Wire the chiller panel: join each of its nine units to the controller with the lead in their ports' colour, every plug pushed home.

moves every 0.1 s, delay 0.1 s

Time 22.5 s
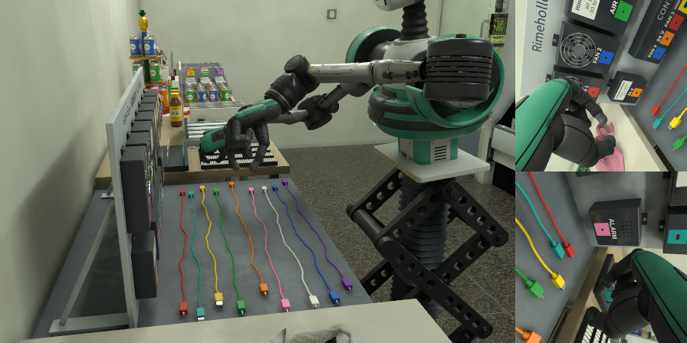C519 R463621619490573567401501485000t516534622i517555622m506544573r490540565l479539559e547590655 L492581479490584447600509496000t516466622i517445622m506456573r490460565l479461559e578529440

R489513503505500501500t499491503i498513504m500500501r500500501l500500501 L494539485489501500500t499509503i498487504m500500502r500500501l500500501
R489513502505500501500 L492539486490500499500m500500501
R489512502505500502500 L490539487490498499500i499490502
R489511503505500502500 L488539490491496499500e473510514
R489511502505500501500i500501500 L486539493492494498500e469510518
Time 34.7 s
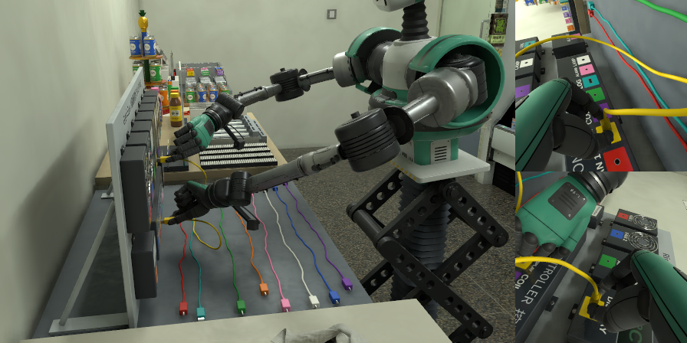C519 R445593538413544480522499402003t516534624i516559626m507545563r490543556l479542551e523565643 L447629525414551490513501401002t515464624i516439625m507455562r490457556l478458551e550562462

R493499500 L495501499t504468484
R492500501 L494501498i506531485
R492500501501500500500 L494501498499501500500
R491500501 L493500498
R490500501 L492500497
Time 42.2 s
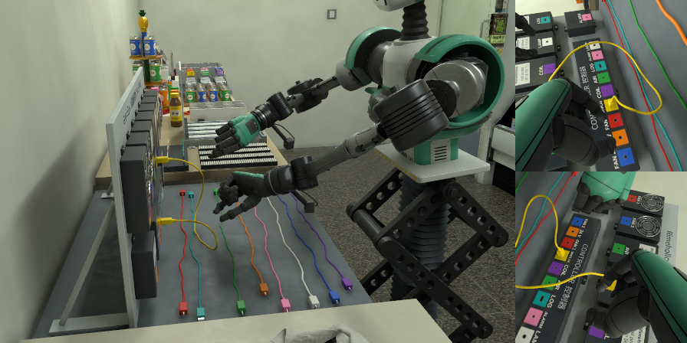C519 R471598560414549512484497401013t515527624i515567625m506544574r490540566l478539560e538577658 L479619511423554465545507411013t515473624i515434626m507457574r490459566l479461559e563547446

R502520527500519498500 L514491464501482496500
R501519527500518499500 L512493466501482497500
R500519526500518499500 L510496469501482497500
R500518526499519498500 L508499472501482498500
R499517526499518498500 L506502474500482498500
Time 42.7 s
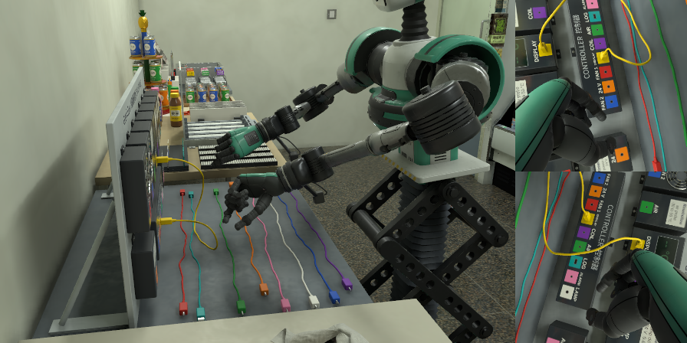C519 R472608575424552539452497412013t515527624i515567625m506544574r490540566l478539560e544583659 L486616492442559444572506431013t515473624i515434626m507456574r490459566l478461559e573547440

R497516525499518498500 L505506476500482498500e494502504
R496515525499518498500 L503508478500482498500e491502505
R496514525499518498500 L502509479500482499500e489503506
R496513525499518498500 L502510479499482499500
R496513525499518498500e499504495 L502510480499482498500
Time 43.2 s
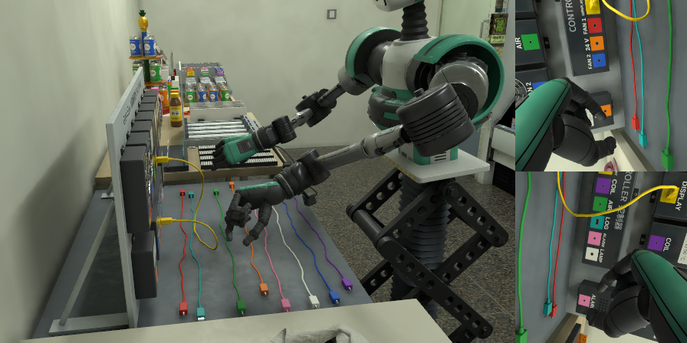C519 R471616590443556560426497433013t515527624i515567625m506544574r490540566l478539560e546588657 L489620479465561429591504458013t515473624i515434626m507456574r490459566l478461559e571548441

R495513525499518498500 L501510480500482498500
R495513526499518498500 L501510480500482499500
R495514526499518498500 L502510479500482499500
R495513526499518499500 L502510479500482499500
R494514525499517498500 L501511479500482499500
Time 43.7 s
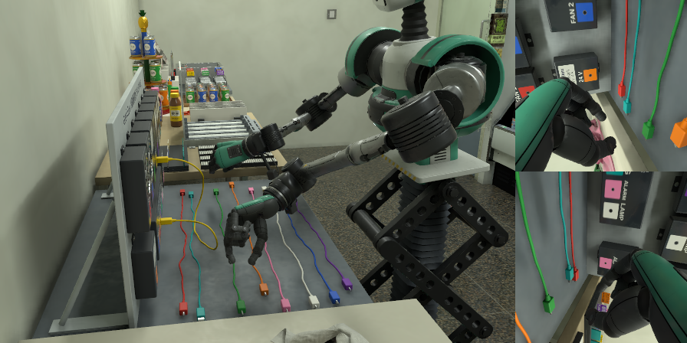C519 R470624604468559574408499461013t515527624i515567625m506544574r490540566l478539560e546590654 L492625467492561422600502491013t515473624i515434626m507456574r490459566l478461559e566552444

R493520523499516498500 L499517480500484498500
R492525520499514499500 L497523482500486499500e487510512
R492526512499509499500 L495525488500491499500
R493522504 L495522495500496500500
R496513500500501500500 L497513499
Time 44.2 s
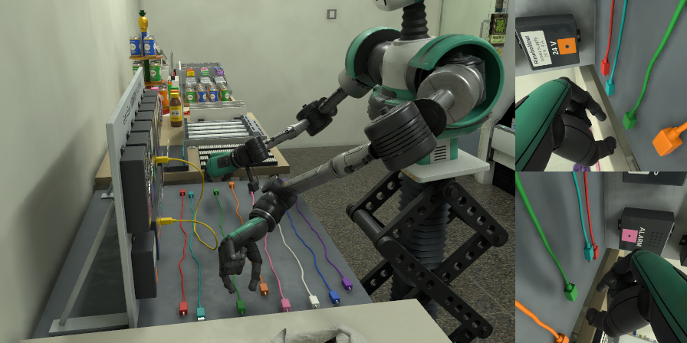C519 R467636614487561578401501484013t515527624i515567625m506544574r490540566l478539560e546594649 L491636459512562422599499515013t515473624i515434626m507456574r490459566l478461559e561557450

R499504500 L499504500
hold
hold
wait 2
R501499500
hold
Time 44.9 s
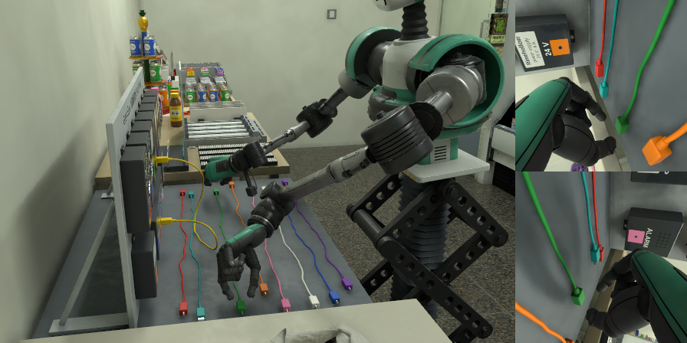C519 R466638614487561579401500484013t515527624i515567625m506544574r490540566l478539560e546594648 L490638459512562422599500515013t515473624i515434626m507456574r490459566l478461559e560559451

hold
hold
R500505501499500500500 L500504500
R500510502 L500509500
R500512502 L500511501
R500512501 L500511500
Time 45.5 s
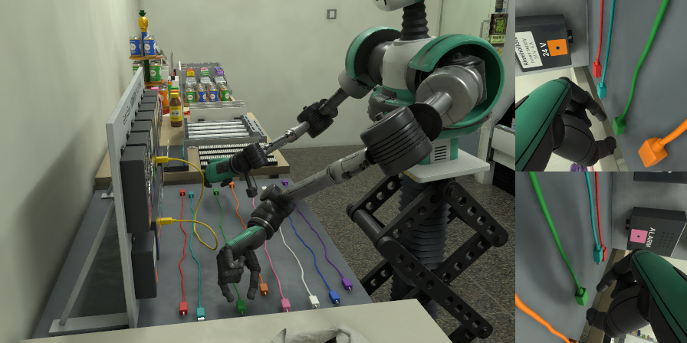C519 R466640615488561578401500484013t515527624i515567625m506544574r490540566l478539560e547595648 L490640459512562422599500515013t515473624i515434626m507456574r490459566l478461559e559560451

R500512501 L500510500
R500510500 L500508500
R500506500 L501504501
L501502500i500499500
R501501500499500500500
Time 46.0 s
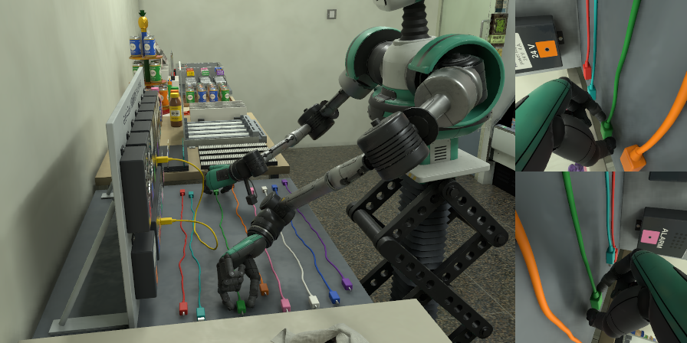C519 R466645615487561578401500484013t514527624i515567625m506544574r490540566l478539560e548596647 L490644459512562422599500515013t515473624i515433626m507456574r490459566l478461559e559562453

hold
R500501500 L500501500
Rt501502500i500497500 Lt501497500i500503500
Rt501505500i500495500 Lt501495500i501505500
Li501506500
Rt501505500i501494500 Lt501495500i501507500
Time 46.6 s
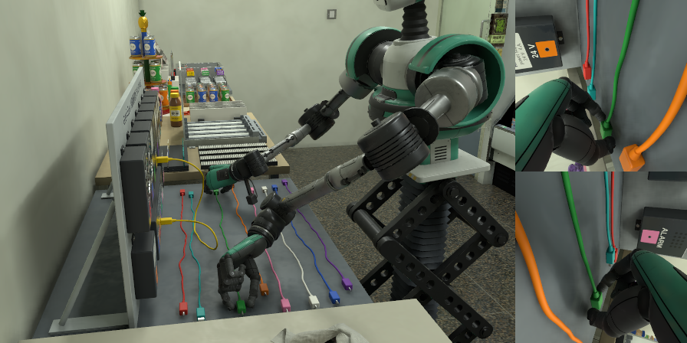C519 R466645615487562578401500484011t514529624i515566626m506544574r490540566l478539560e548596647 L490644459512562422599500515011t514471624i515434626m507456574r490459566l478461559e559562453

Rt501504500i501493500 Lt500496500i501507499
Rt501504500i501493500 Lt500496500i501508499
Rt501504500i501491499 Lt500496500i501508499
Rt501501500i501494499 Lt501496499i501507498
Rt501508497i502488496m500500499r500500499l501500499 Lt501489496i502514495m500500497r500500497l501500498
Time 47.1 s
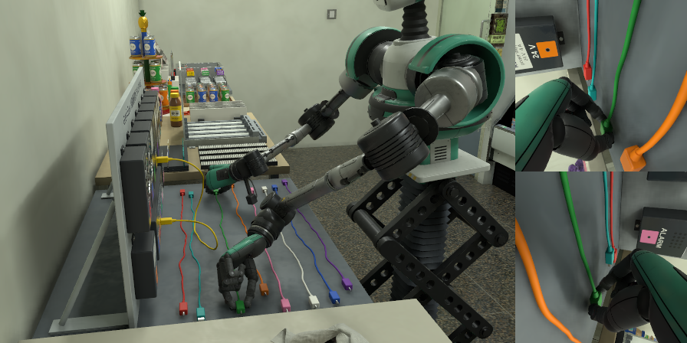C519 R466645615487562578401499484004t514534625i515562627m506544574r490540566l478539560e548596647 L490644459511562422599500515004t515467625i515438627m507456574r490459566l478461559e559562453

Rt502516494i503481493m500500497r500500497l501500497 L501501499500500499500t502482493i504520492
Rt502520492i504477491 Lt502481493i504521492m500500497r500500497l501500497
R501501500i504478491m500500497r500500497l501500497 Lt502481493i504522492m500500497r500500497
Rm500500497r500500497l501500498 Lm500500497r500500497l501500497
Ri504477491m500500497r500500497l500500498 Li503522491m500500497r500500497
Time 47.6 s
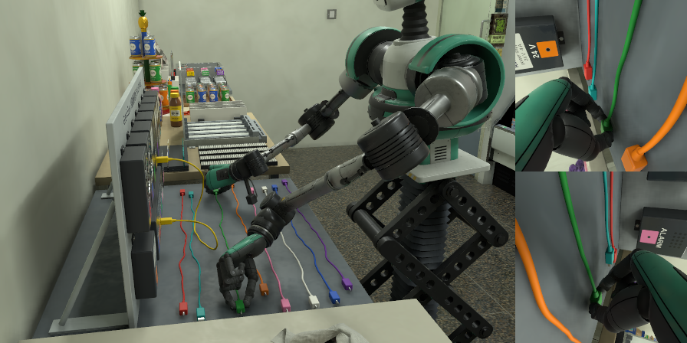C519 R466645615487562578401499484002t515535624i515560626m507544571r490540563l479539557e548596647 L490644459512561422599500515002t515465624i517440626m507456571r490459563l479461556e559562453

Ri504478491m500500497r500500497l500500498 Lm500500497r500500497l500499498
Lm500500497l500500498
Rm500500497r500501497l500501498 Lt503481493m500500497r500499497l500499498
R501499500 L502501501
R504487500500499500500t503519493m500500497l500501498e498494507 L504488502500501499500t504481493m500499497l500499499
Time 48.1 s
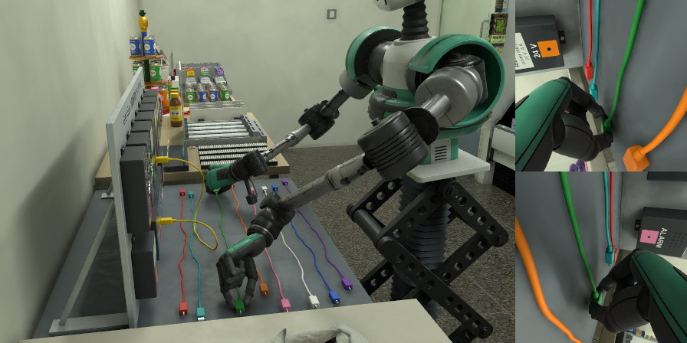C519 R466645615487562578401499484002t515535624i515560626m507544567r490540559l479540553e548596647 L490644458512561422599501515002t514465624i518440626m507456566r490459559l479460553e559562453

R506474498501497500500t502516495i503481493m500500497r499501498 L506474504500503500500r500499498l500499499
R508467492501493500500t502514496i503483494l500501499 L506465510499507501500t505484495i500518493e509480487
R509470486501488500500t501509498i502489497m500501498r500501499l500501499 L505466517499512502500t504486495i499516494r499499499l500499499e509481488
R507478482502485501500i502490497r500502499 L502472521498516502500t505484494i500518493r499499499e509486490
R505485481502483501500t502513496i502488496 L499480522498517503500t504481493i502519492e508490492
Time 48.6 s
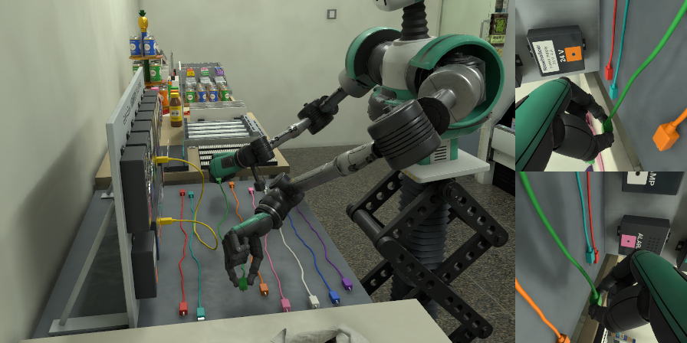C519 R469633612479561576404500474003t515534624i516559626m507545563r490541556l478541551e548592653 L492631463502561420600502504003t516466624i517440626m507455563r490458556l478459551e562555448

R504489480502483501500t502511497i501490497 L498483522498517503500t502483494i502517494e507491494
R505490480502483501500 L498483522498517503500t502481493i503519492
R505489480502482501500 L499483522498518503500t501487496i502513496
R505490480501482501500 L499484521498518503500t500491497i501509497
R504489480501483501500 L498483521498518503500
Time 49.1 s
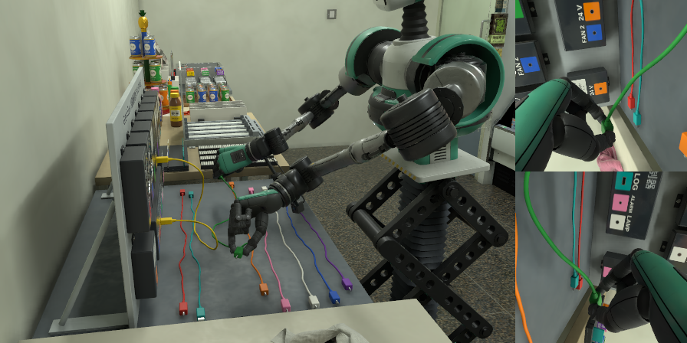C519 R470626601455557568417500445004t515534624i515560626m507545562r490543556l478542551e549589658 L490621475474557422596507472003t517466624i517441626m507455563r490457556l478458551e567550444

R503490480502483501500 L498483521498517503500
R503491480502483501500 L497483521498517503500e508490494
R503492479501483501500 L496484520498518502500
R502494477500482501500 L495483520498518502500
R501496475500482501500t502511496i502488496 L495483519498517503500t501490497i502511497e513501494
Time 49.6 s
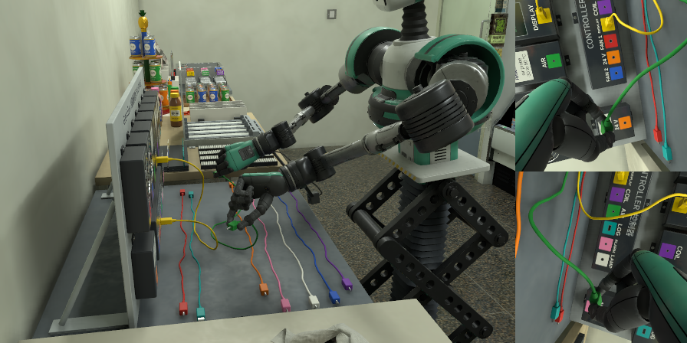C519 R471621589434555552438501421004t515534624i515560626m507545562r490543556l478542551e549585661 L488612487447552433581509442004t517466624i516440626m507455563r490457556l478458551e571546441

R500499473501483500500t502513496i502486496 L493483519497517503500i501510497
R499501471500483500500t502515495i503484495 L492484519497518503500t501489497i502512496
R498504469499482500500t502517494i503483493 L491484519497518503500t500487496i502514495
R497506468499482500500t502519493i503481492e490497493 L490484518497518502500t501485495i503516494
R493508468500482500500t502521492i503480491 L489484518497517502500t501482494i503517494
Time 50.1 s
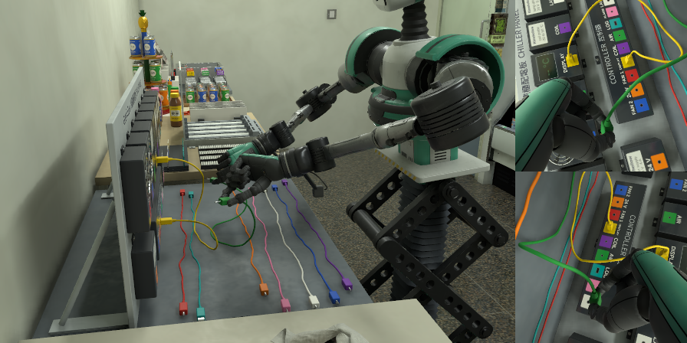C519 R470621573421554529467501406003t515534624i516559626m507545562r490543556l478542551e546584661 L483603498425545451558509419004t517466624i516441626m507455563r490457556l478458551e576545439

R487508469500483501500t503521492i504480492 L486484517497517502500t501480493i503519493
R479511471499483501500t503520493 L476487516497518502500i503520492
R470513474499483502500 L467491515496517501500
R465515478499484502500 L459496512496515500500
R464514481500486502500 L457500508497512499500
